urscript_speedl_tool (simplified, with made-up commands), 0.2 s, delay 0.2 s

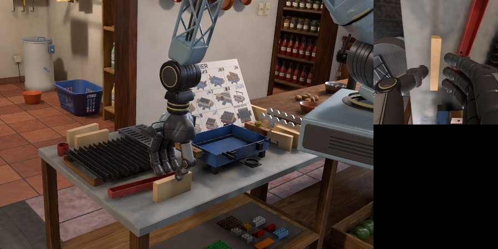R -11 516 1080, -3 100 3, -67 -4 74, 28, tips 0 -27 175, 30 24 178, 0 25 178, -30 25 178. Base. Camera 599, 2 33 94, 100 -5 0

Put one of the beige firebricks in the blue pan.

speedl(in_tool([0.000, -0.001, 0.024, 0.00, 0.00, 0.00]), a=5)
rq_move(227)
set_thumb([0.000, 0.017, -0.001])
set_index([0.000, -0.010, 0.000])
set_middle([0.000, -0.008, 0.001])
set_ring([0.000, -0.008, 0.001])
set_base([0.000, 0.000, 0.00])
